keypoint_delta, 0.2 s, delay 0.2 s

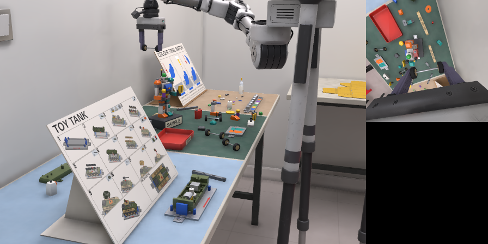R -130 200 1762, 0 100 0, -89 0 46, 73. Base. Camera 520, 0 28 96, 100 -1 0

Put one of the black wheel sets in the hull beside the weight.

R503498499494500502503499498 B411517500
